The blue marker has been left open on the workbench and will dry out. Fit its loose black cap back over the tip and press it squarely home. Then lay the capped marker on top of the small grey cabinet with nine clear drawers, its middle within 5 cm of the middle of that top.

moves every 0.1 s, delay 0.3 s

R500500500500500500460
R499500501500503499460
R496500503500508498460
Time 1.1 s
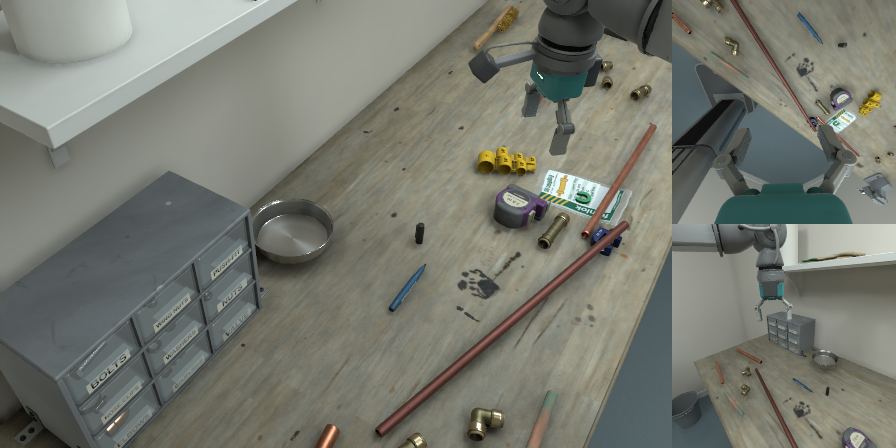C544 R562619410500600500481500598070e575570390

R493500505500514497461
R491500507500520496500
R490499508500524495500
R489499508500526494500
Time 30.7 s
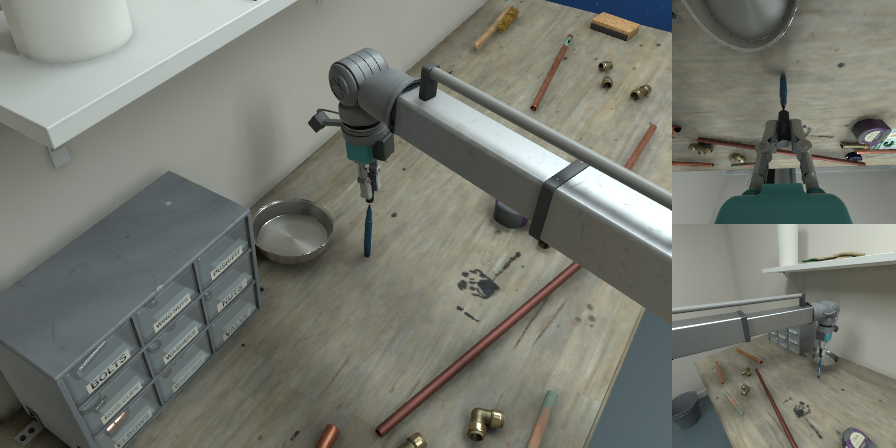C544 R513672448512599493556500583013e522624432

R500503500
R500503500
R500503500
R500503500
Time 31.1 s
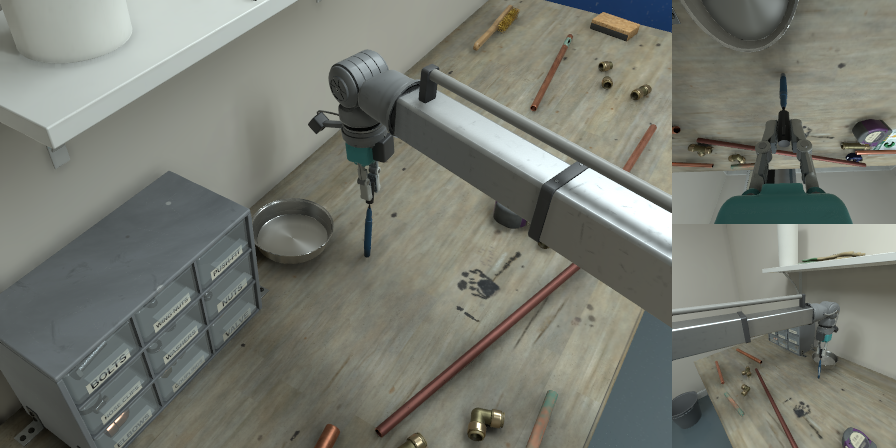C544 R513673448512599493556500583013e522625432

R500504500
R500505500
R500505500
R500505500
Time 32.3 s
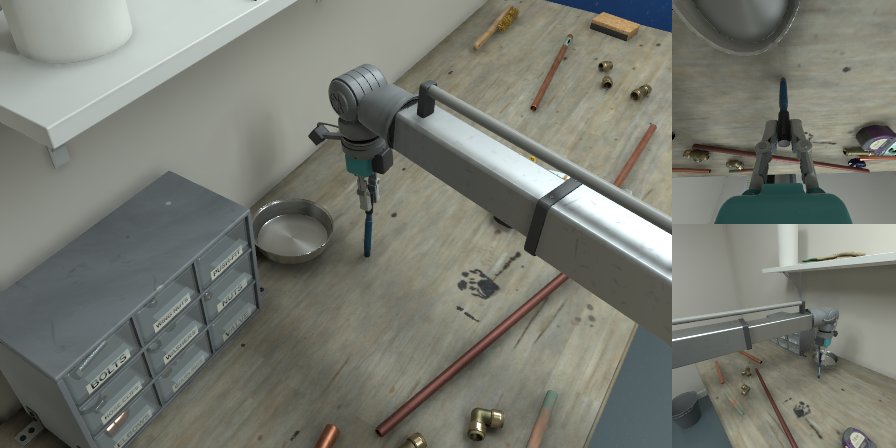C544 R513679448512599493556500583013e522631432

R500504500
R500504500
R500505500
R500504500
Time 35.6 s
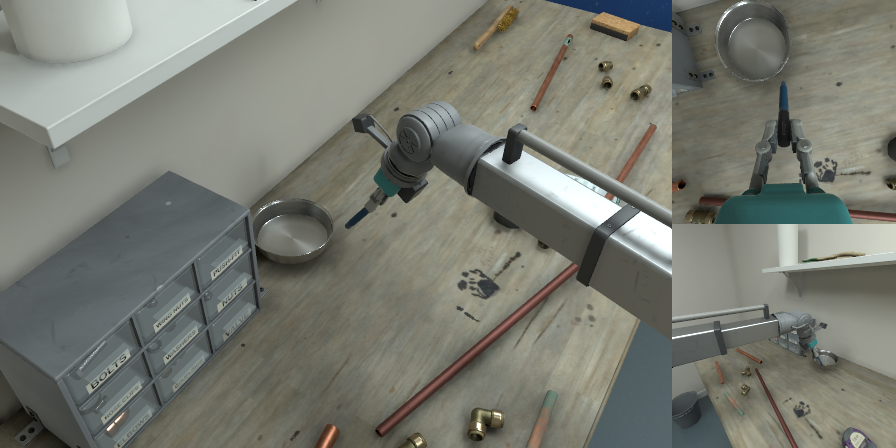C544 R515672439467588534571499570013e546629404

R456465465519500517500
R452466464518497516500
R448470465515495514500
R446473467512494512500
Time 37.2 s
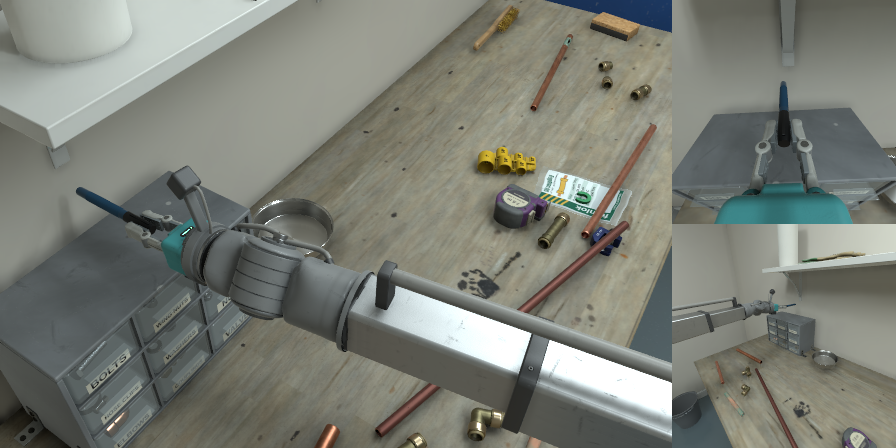C544 R440636387419515556557500582013e502629349

hold
R500500501
R500505500e500505501
R500513500e500513500
R500521500e500519500
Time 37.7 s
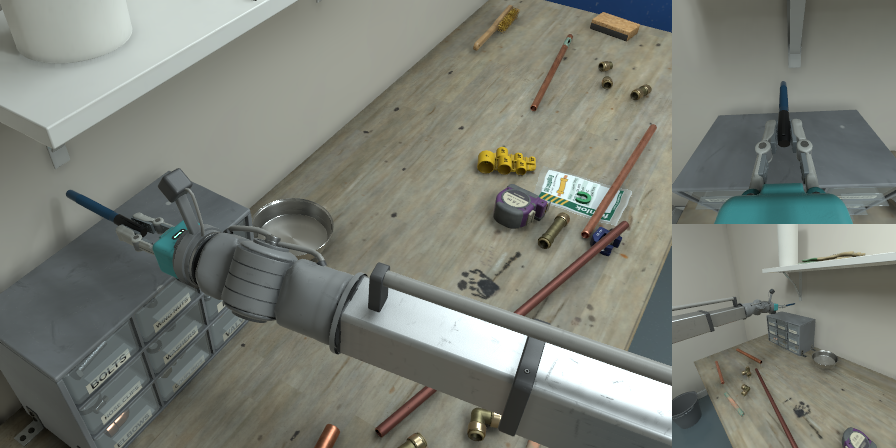C544 R439636386418515555556500583013e501629349

R500526500e500522501
R500528500e500523501
R500527500e500522501
R500522500e500522500
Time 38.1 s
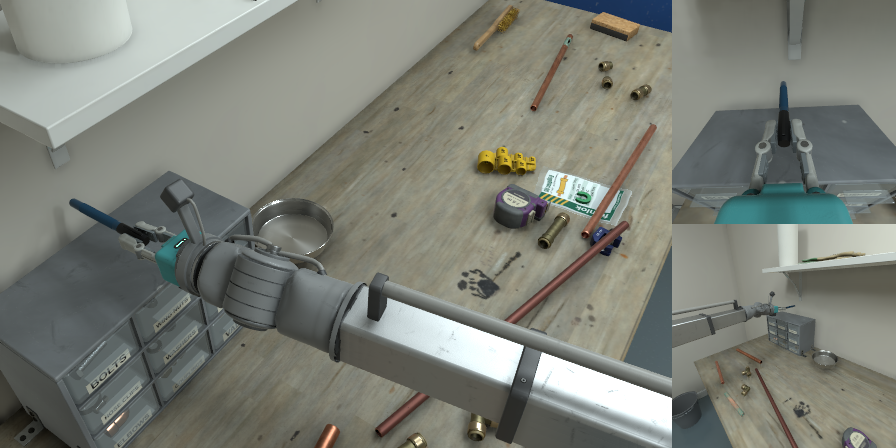C544 R439641387418515555556500583013e501634349

R500514500e501518500
hold
hold
hold
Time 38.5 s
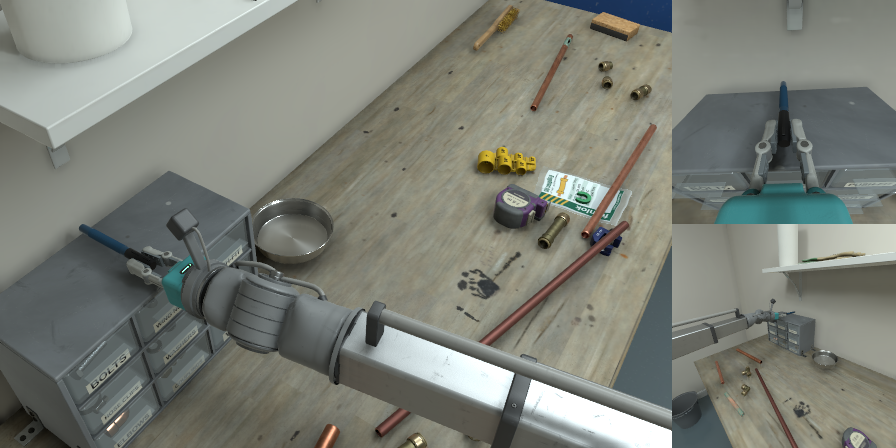C544 R439651387418516555556500583013e501644349

hold
hold
hold
R500500500
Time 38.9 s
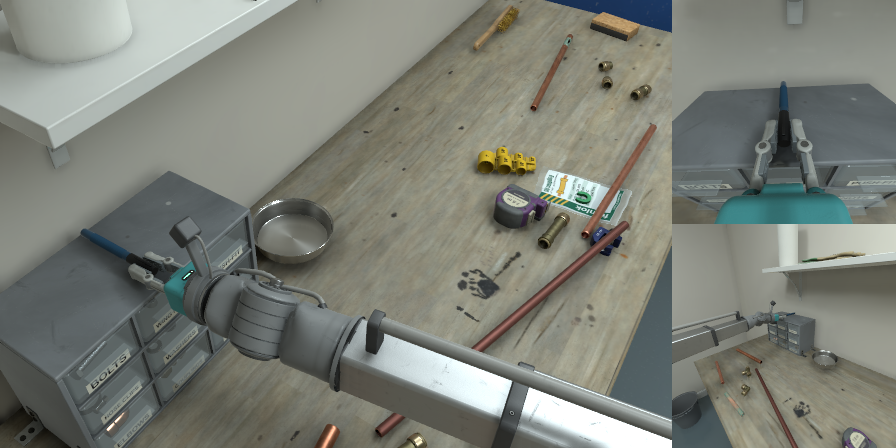C544 R439653387418515555556500583013e501646349

R500501500
R500502500
R500503500
R500504500
R500504500
R500504500
R500504500
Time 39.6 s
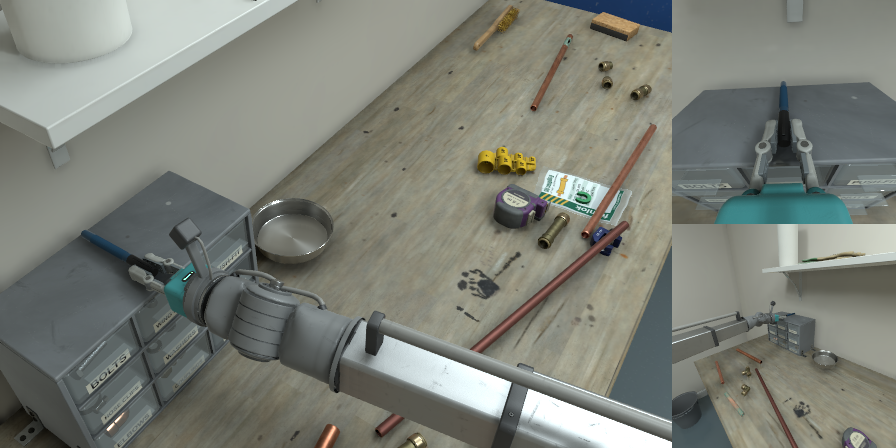C544 R439654387418515555556500583013e501646349

R500500500e500499500
hold
hold
hold
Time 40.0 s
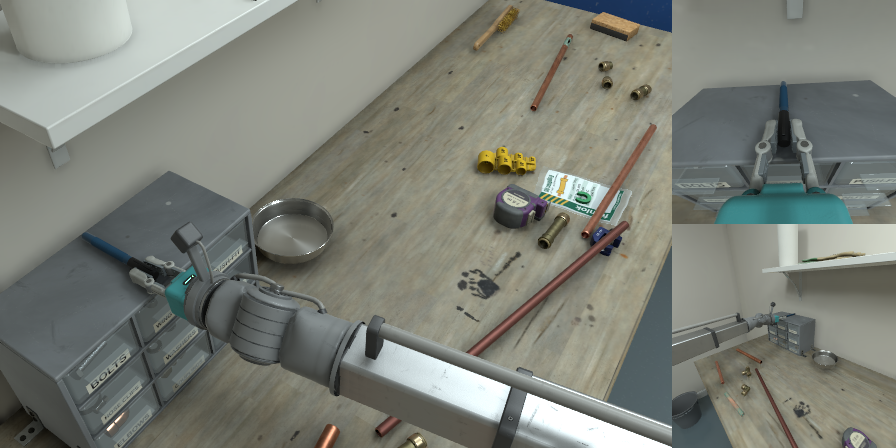C544 R439655387418514555556500583013e501648349

hold
R500500500500500500519
hold
hold
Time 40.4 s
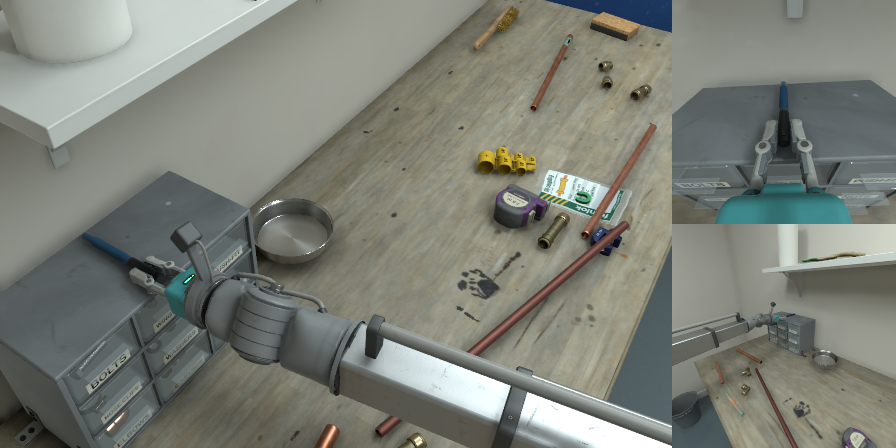C544 R439655387418515555556500583013e501648349

hold
hold
hold
hold
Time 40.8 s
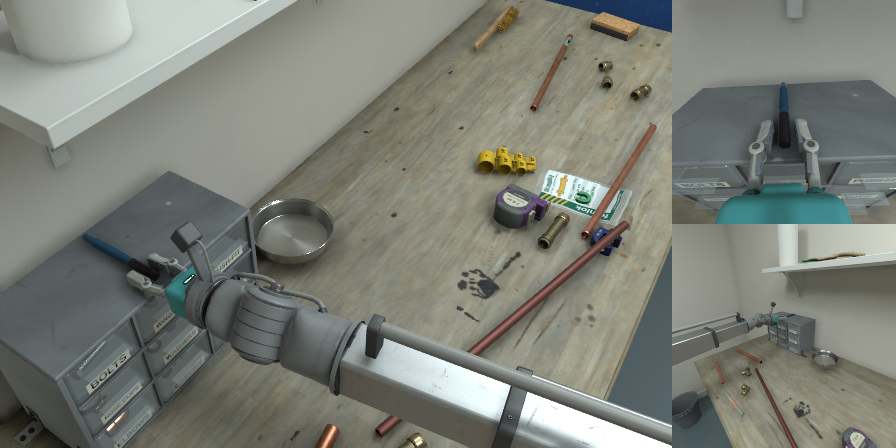C544 R439655387418515555556500583027e501648349

hold
R506499496
R514499491
R523498485501500501500
R528498481
R530498479
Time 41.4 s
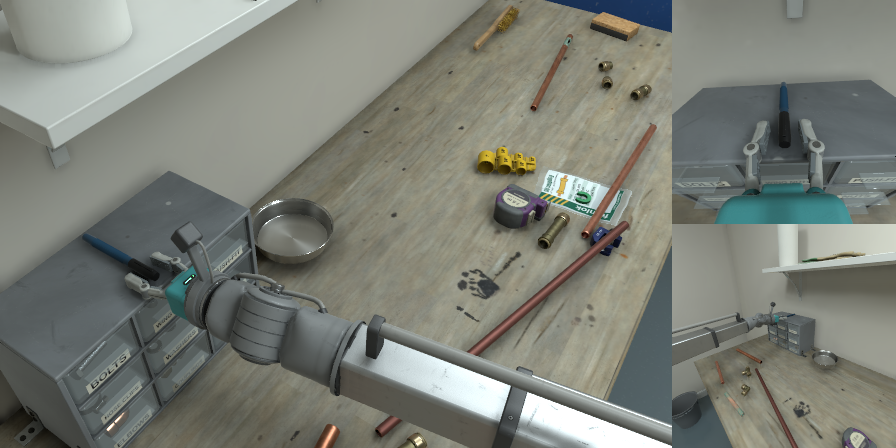C544 R439655387418515555556500583032e502648348

R530498479501500501500
R524498484
R517499489
R508500495
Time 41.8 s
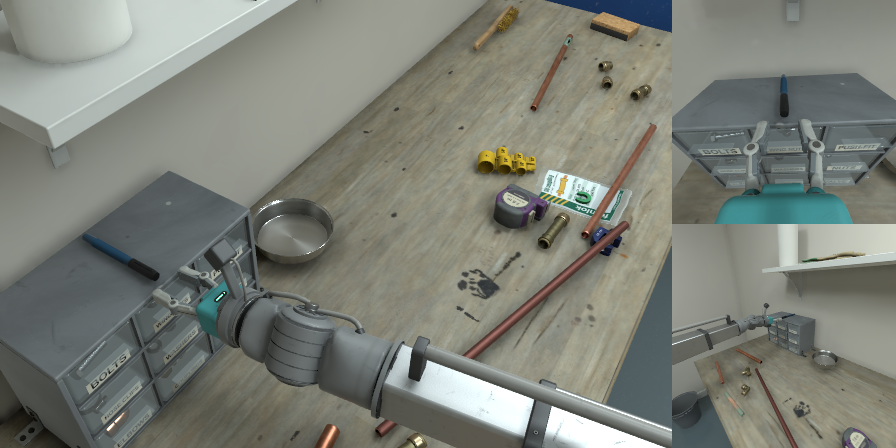C544 R451654379418513556556500583032e513648341

hold
R500500500
hold
hold
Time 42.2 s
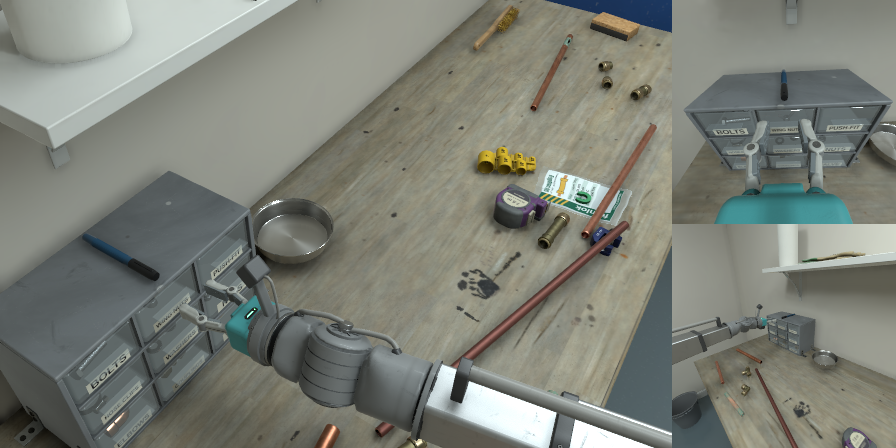C544 R458654373418512556556500583032e521648336

hold
hold
hold
hold
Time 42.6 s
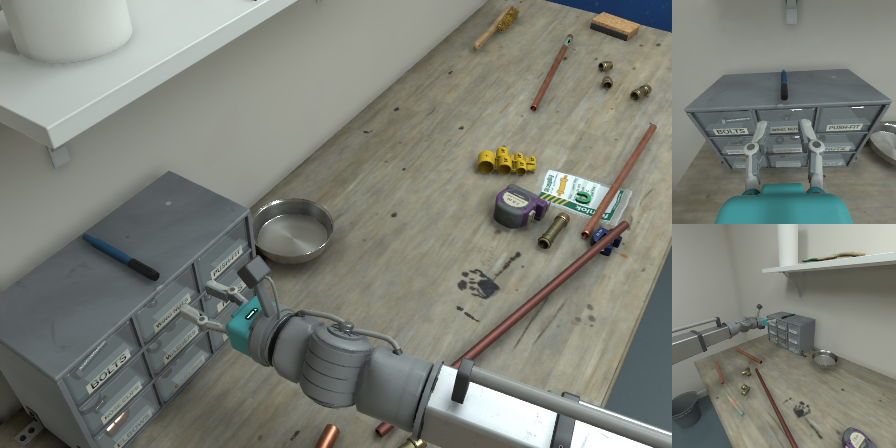C544 R458654373418512556556500583032e521648336

hold
hold
hold
hold
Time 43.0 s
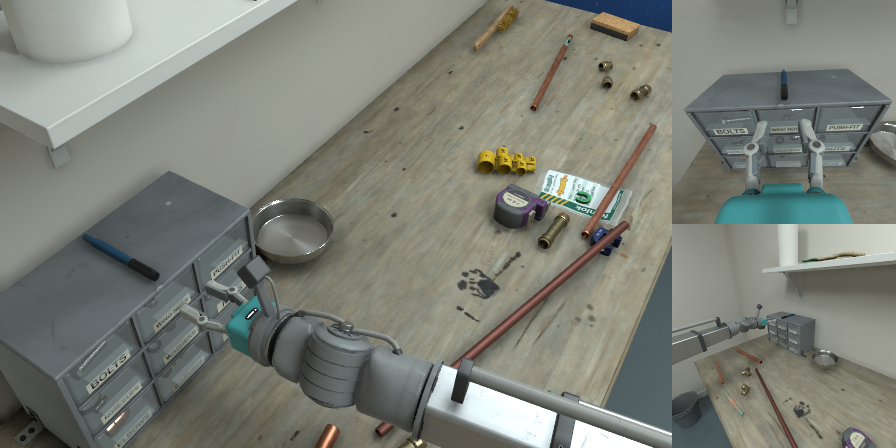C544 R458654373418512556556500583032e521648336

done
